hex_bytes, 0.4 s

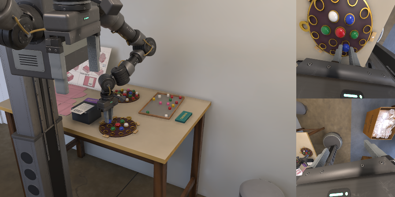R -129 188 510, 0 100 0, -30 0 -96, 110. L -204 730 1316, 0 100 0, -55 0 -84, 21. Base. Camera 779, 0 42 91, 100 0 0

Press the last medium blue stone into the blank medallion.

8008008008008008000007FE8018C3800800800FFF800800800
